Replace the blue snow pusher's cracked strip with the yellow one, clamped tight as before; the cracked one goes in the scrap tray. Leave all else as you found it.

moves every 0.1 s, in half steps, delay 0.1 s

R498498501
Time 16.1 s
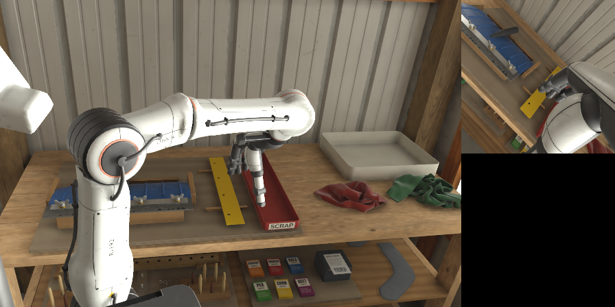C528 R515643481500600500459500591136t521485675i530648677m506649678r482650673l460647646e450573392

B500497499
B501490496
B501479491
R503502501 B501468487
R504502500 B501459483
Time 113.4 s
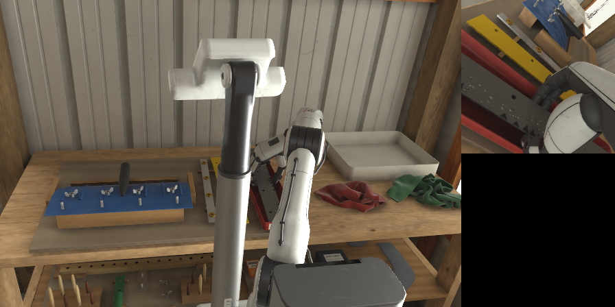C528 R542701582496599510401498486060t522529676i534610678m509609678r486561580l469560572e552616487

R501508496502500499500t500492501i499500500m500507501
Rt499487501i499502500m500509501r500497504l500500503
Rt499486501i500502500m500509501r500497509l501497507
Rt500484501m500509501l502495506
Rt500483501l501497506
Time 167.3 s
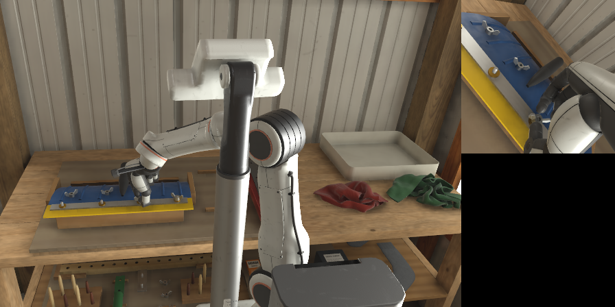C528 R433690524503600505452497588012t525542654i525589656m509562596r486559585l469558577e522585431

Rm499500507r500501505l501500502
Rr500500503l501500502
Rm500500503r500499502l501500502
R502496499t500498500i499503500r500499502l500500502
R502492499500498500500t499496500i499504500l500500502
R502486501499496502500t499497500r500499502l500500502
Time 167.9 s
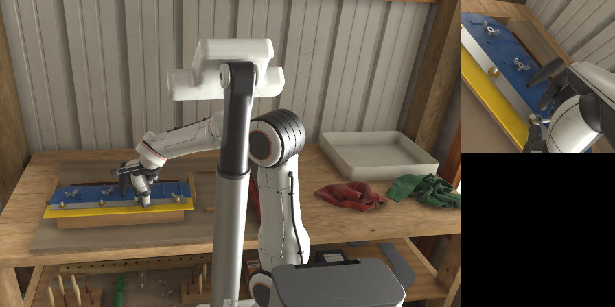C528 R433690524503600505452497588018t524539655i524595657m509562605r486559591l469557581e523585431

R499480502501494504500t499493501i499507501l501500502
R497476503504490507500t500498500i500502500r500499501l501499502
R495474505504488507500t499494504i499506504r500499501
R497476505504486507500t496492513i498509515r500499501
R495482505504486509500t498488519i498512520l500499501
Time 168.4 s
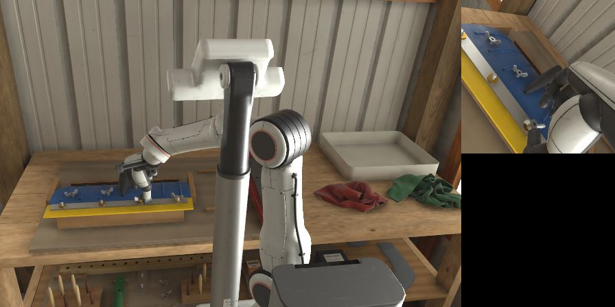C528 R432685525499600508446493584027t523533656i524601658m509562605r486558593l470556584e525584429

R497488505504488509500t500492515i499507514
R497492505504490507500i500503506
R491496502505492505500l501500500
R471498499t501500500
R454500502499498502500t501498501
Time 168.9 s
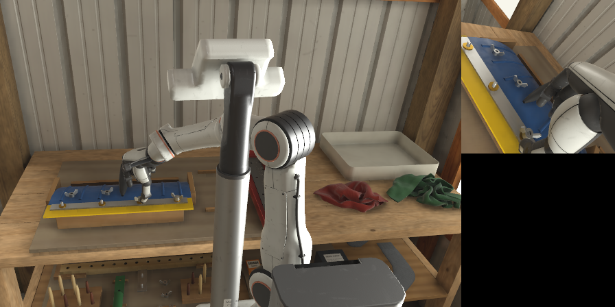C528 R429682527491599511438486577045t522522676i521613678m509562605r486557594l470555584e525584429

R454498519t499498501
R469500537
R493498548
R518498548
R541496534t498504500
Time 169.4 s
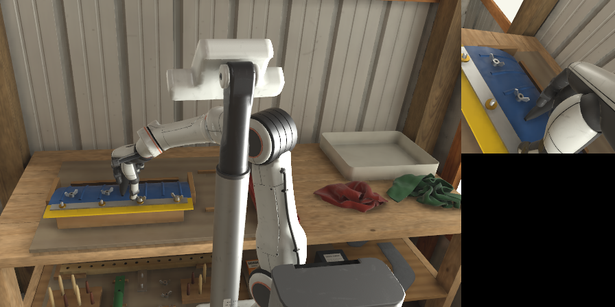C528 R421682535491599510437486577049t523517677i521613678m509562605r486557594l470555584e519586437

R553498512t497503499
R554498485t496502499
R541502461t496499499
R518502449t497495500
R491500448t499494500
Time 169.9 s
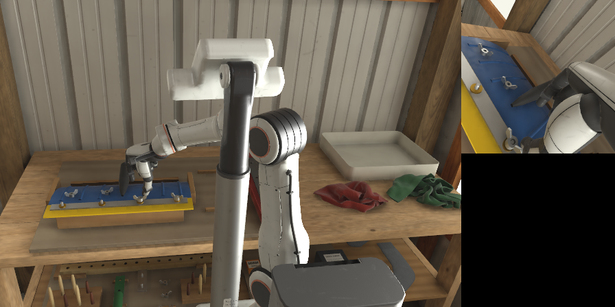C528 R432682533490599511437485577042t519524676i521613678m509562605r486557594l470555584e526584430

R467498462t501495501
R453498483t503496501
R452498510500500500500t504498501
R463500531t505501500
R485498548t504503500
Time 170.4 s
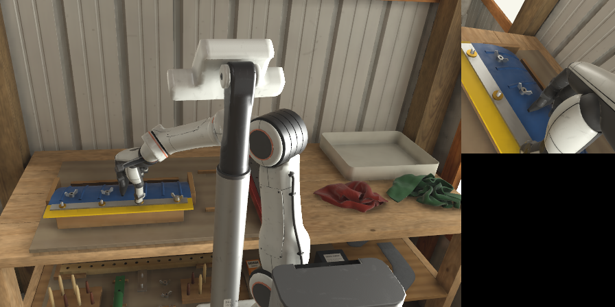C528 R422683529491599511437486576052t519515677i521613678m509562605r486557594l470555584e520585434

R511498551t503505500
R535496538t500506500
R551498518
R554498492t495503499
R545500471t494501499
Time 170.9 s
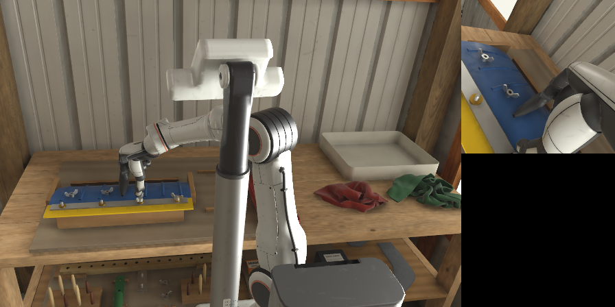C528 R426682538491599511437486577045t527521677i521613678m509562605r486557594l470555584e520586436

R525502453t494497500
R500502446t497495500
R473500455t500494501
R455498475t502495500
R451498504
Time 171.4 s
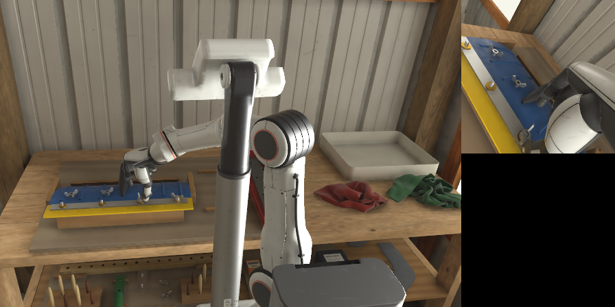C528 R429683527490599512437485576046t517521676i521613678m509562605r486557594l470555584e526584429

R458498526t504499500
R478498544t504502501
R503496551t503504501
R530498543t501506500
R547498527t498506500
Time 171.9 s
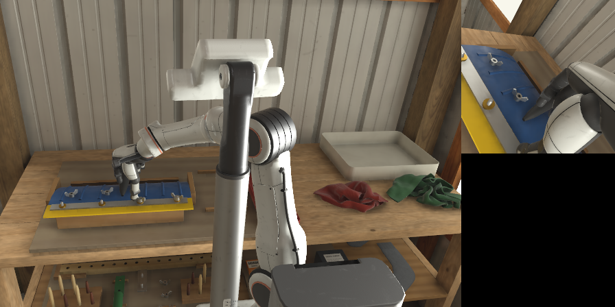C528 R421683534491599511437486577052t524515677i521613678m509562605r486557594l470555584e519586436

R556498500t496505499
R550500482t495502500
R531502484t494499500
Rt497496500
Rt498496500
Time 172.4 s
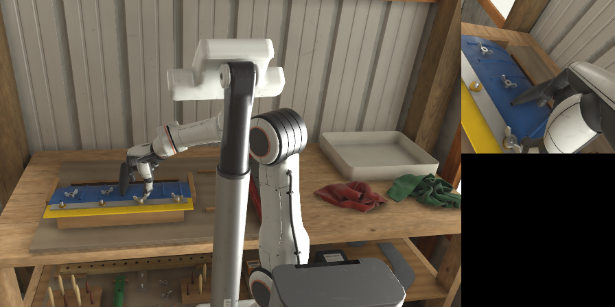C528 R431683536490599512437485577042t521524677i521613678m509562605r486557594l470555584e524585433

Rt500496500
R503498490t500496500
R504498470t501495500
R498498452
R479496453t502496500
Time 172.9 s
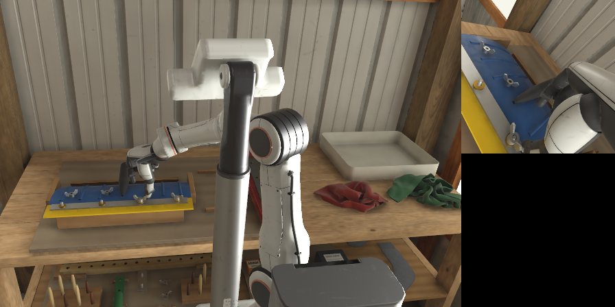C528 R431683533491599511437485576045t519521676i521613678m509562605r486557594l470555584e525584431

R461498469t503497500
R452498495t504499500
R456498519
R475498539t504503500
R492498545
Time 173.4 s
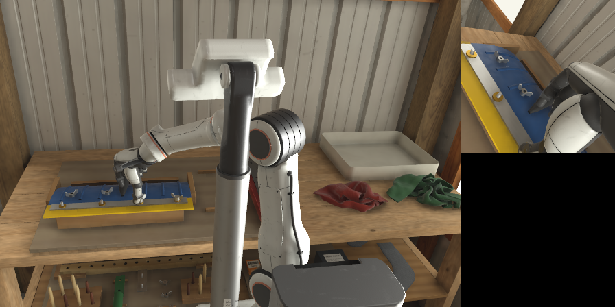C528 R421683529491599511437486576052t522514676i521613678m509562605r486557594l470555584e520586434

R502498530t501506500
Rt497510500
Rt495513500
Rt494515500
Rt493517500
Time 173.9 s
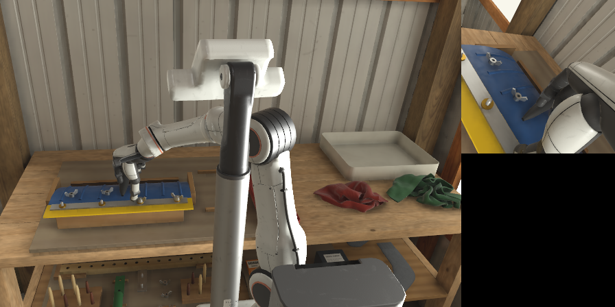C528 R421683534491599511438486577055t527511677i521613678m509562605r486557594l470555584e519586436

R501498502t492517500
R501496490t491517499
R499492473t490516499
R500476471t492514498
R501462482t498503499i500498496
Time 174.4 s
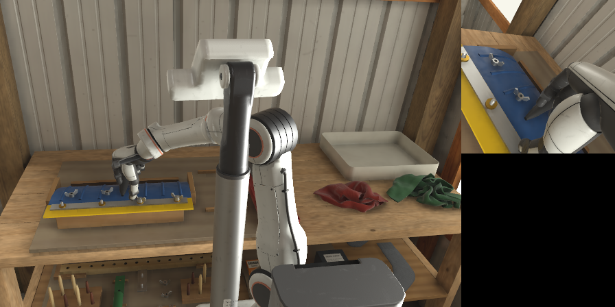C528 R420683531491599511438485577042t521525677i521613678m509562605r486557594l470555584e520586434

R481482509493500496500t503497493i500492486
R452518539485500494500t506500485i502489479
R436542555481498493500t504503480i502490483
R437540556485498494500t501499491i502490492
R464522536492500498500t501503493i501492498
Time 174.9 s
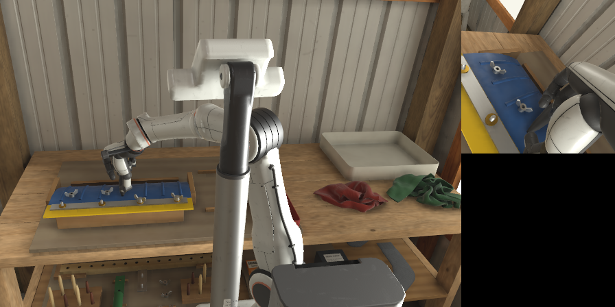C528 R411683535495600502437495577028t523532661i523601658m509562605r486557594l470555584e511590443

R491506512t502508497
R502496499501500502500t500503497i500499499
R503496497t500507497i501493497m500500497r500500497l500501498
Rt500498500i500499501m500500501r500501500l500500501
Rt501504500i500500501m500500501r500500501l500500501
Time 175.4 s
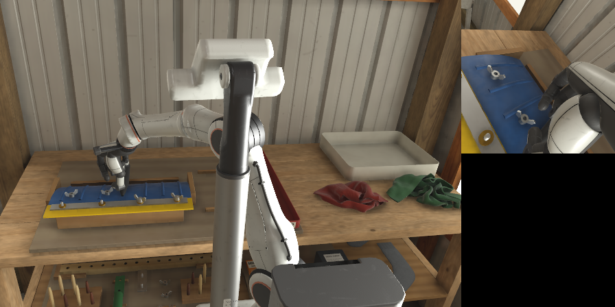C528 R406686540496600498436499577017t523538654i525591655m509562603r486557592l470556583e505594449

R501500498t501506499i501496499m501500500r500500499l501500500
R489516493500504500500t501502500i500501500m500500501r500500501l501500500
R480534489500506500500t500502499i500497499m500500499r500500499l500500499
R484540490t500499501i499503501m499500501r500500501l500500501
R495532495
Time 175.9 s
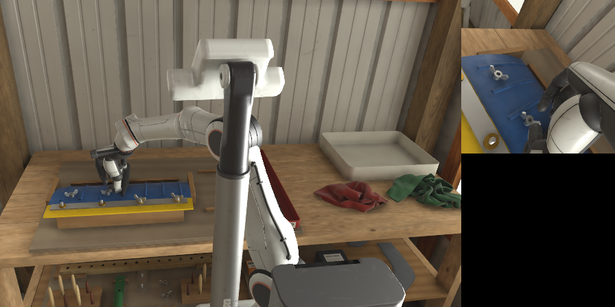C528 R404690539496600498438499579014t524541654i525591656m509562605r486557593l470556584e503595450

R501518498m500500501
R502512499
hold
hold
Rt500503501i500498501
Rt500505501i500496501
